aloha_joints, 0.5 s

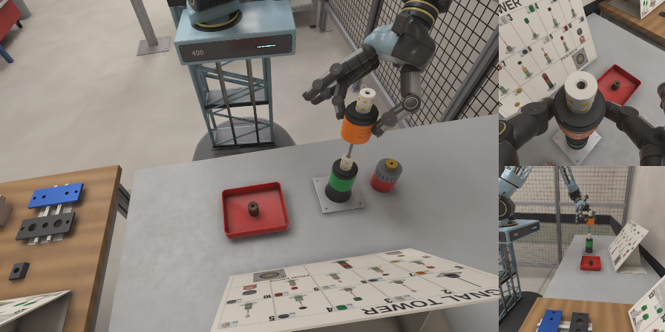R joints -26 29 33 118 -69 75 -126, 549 312 278, 57 -51 -64, -67 -74 1, 51, tips 0 -42 176, 30 99 175, 0 33 178, -30 107 171. Torso joints 486. Camera 941 136 664, -60 -8 -80, 1 100 -10
[-0.461, 0.506, 0.584, 2.059, -1.208, 1.305, -2.205, 0.34, 0.000, -0.042, 0.176, 0.030, 0.099, 0.175, 0.000, 0.033, 0.178, -0.030, 0.107, 0.171, 0.486]

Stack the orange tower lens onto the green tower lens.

[-0.472, 0.581, 0.574, 2.073, -1.264, 1.293, -2.122, 0.24, 0.000, -0.030, 0.173, 0.030, 0.100, 0.174, 0.000, 0.015, 0.173, -0.030, 0.108, 0.170, 0.485]
